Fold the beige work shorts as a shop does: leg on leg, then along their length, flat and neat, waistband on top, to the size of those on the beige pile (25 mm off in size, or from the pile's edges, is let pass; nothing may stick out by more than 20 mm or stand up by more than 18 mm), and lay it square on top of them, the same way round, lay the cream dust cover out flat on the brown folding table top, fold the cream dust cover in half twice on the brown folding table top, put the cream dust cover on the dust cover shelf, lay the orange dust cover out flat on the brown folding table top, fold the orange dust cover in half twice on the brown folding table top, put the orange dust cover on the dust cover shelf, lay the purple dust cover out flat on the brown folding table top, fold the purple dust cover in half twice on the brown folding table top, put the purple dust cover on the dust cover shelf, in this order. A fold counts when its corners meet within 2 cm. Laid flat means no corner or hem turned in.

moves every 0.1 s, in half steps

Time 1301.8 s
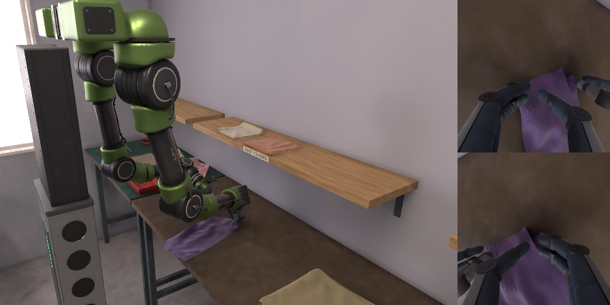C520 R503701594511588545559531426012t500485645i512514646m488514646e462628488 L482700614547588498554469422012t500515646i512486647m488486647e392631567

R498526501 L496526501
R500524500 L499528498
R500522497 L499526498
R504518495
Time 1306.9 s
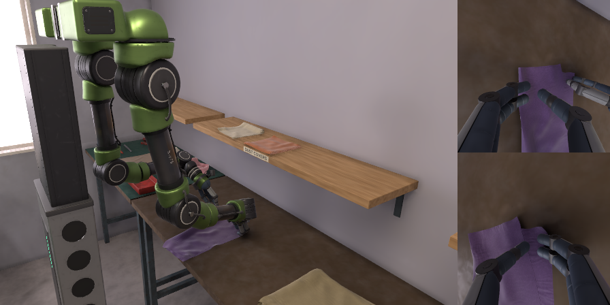C520 R509707580511588546559531426011t500485645i512514646m488512646e460629482 L482690607547588498554469422012t500515646i512486647m488486646e387631560

R511498475 L500498497
R508486480m500507503 L505496489
R503472483 L510494480
R499462488m500505502 L514494472
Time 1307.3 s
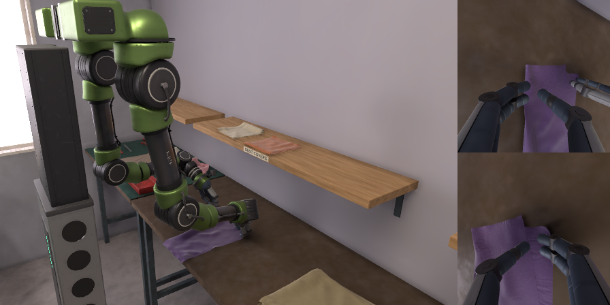C520 R510705577511588545559531426014t500485645i512514646m488518648e459630480 L482690606547588498554470422012t500515646i512486647m488486646e387631560

R496454491m500499499 L515494467
R493454490m500496498 L516494464
R493456490m500496498 L515496467
R495466494m500497499 L511496475
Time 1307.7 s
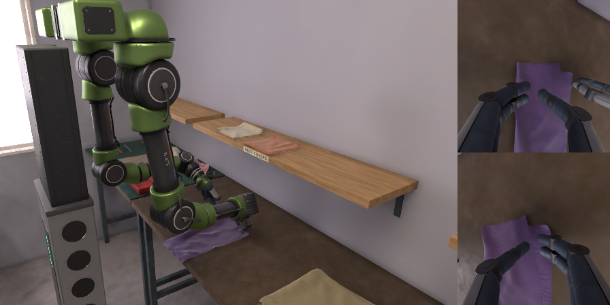C520 R510698575511588545559531426013t500485645i512514646m488516647e456630477 L485689601547588498554470422012t500515646i512486647m488486646e386631559

hold
hold
hold
hold
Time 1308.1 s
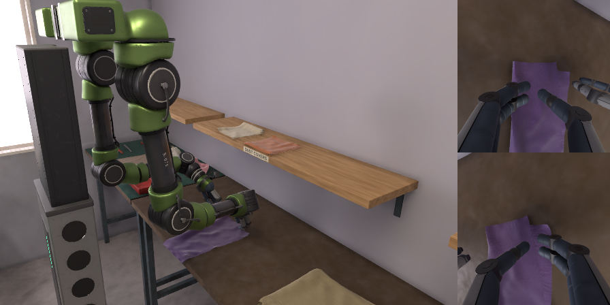C520 R510696575511588545559531426012t500485645i512514646m488514646e456631476 L486689599547588498554470422012t500515646i512486647m488486646e385631559

R498504531
R495512565
R495518592
R494520598
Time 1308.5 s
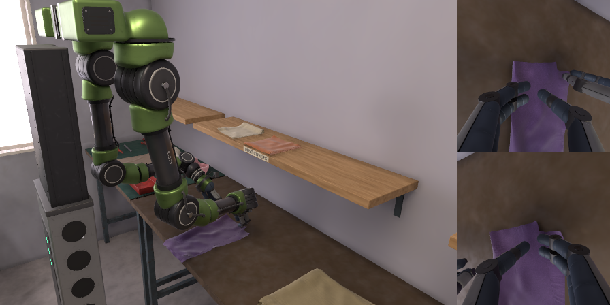C520 R509698584511588545559531426012t500485645i512514646m488514646e459630481 L486689599547588498554470422012t500515646i512486647m488486646e385631559

R495522575
R494524544
R496526518
R499526506502500499500
